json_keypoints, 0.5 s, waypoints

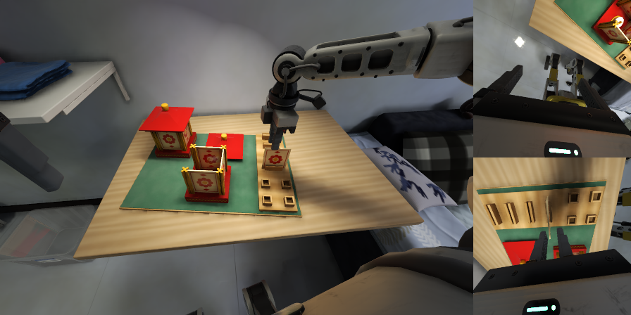R 437 -255 908, 0 0 -100, -98 21 0, 20. L 287 186 1089, 0 0 -100, 0 -100 0, 110. Base. Head -19 46. Camera 116 -27 1235, 66 -23 -72, -33 -94 0
{"right": {"points": [437.5, -255.3, 1028.2, 456.9, -259.1, 908.1, 417.6, -250.6, 908.2]}, "left": {"points": [286.9, 185.8, 1209.3, 287.1, 120.7, 1089.4, 286.9, 250.7, 1089.2]}, "base": [0.0, 0.0, 0.000], "head": [-0.338, 0.799]}

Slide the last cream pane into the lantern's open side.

{"right": {"points": [437.7, -275.0, 1024.8, 456.2, -282.0, 904.7, 418.9, -266.9, 904.9]}, "left": {"points": [287.0, 186.0, 1209.2, 287.1, 120.8, 1089.3, 286.9, 250.8, 1089.1]}, "base": [-0.1, 0.0, 0.000]}
